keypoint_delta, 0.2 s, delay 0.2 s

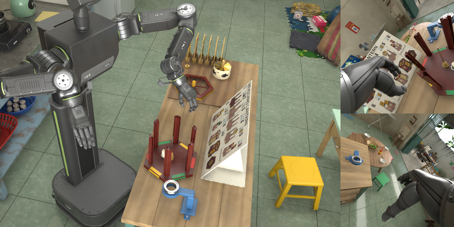R -238 903 870, 0 100 1, 53 1 -85, 81, tips 13 -10 103, 18 89 104, 3 90 105, -11 90 102, -24 88 86. L 132 1046 1199, 8 100 1, -77 6 64, 33, tips 13 -16 104, 20 -61 105, 5 -63 105, -8 -34 55, -18 -33 50. Base. Camera 2102, 4 67 74, 100 -6 0

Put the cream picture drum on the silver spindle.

R500500501500500499500499499t500500500 L550510608497498496493501506t500500500i500500500m500501501r500500501l500500500 B500500500
